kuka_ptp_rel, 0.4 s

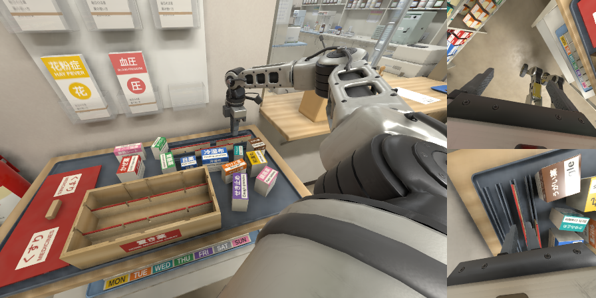R joints 106 68 -122 75 -80 75 -56, 455 -494 84, 0 0 -100, -87 50 0, 17. L joints -2 87 19 131 99 -104 52, 289 350 196, 0 0 -100, 17 -99 0, 110. Torso joints 384. Base. Head -46 41. Camera 99 -61 466, 53 -55 -65, -72 -69 0

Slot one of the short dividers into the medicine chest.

R: PTP_REL {A1 -2.81, A2 -0.42, A3 -0.14, A4 -0.77, A5 0.20, A6 -2.80, A7 -0.38}
L: PTP_REL {A1 -0.01, A2 0.11, A3 -0.04, A4 0.00, A5 0.05, A6 0.10, A7 0.01}
